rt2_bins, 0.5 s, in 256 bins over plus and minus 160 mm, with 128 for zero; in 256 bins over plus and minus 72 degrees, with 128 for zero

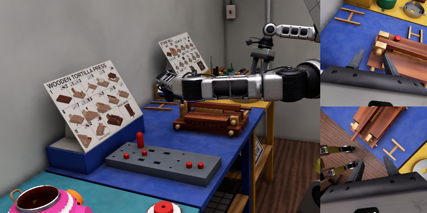R 520 -43 232, 0 34 -94, 100 0 0, 56. L 647 330 149, 55 -47 -69, -70 -71 -9, 56. Base. Camera -711 977 643, 87 -36 -33, -41 -91 -9

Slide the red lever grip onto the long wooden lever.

0 128 128 128 128 128 128 125 130 131 130 126 128 133 124 128 128 128
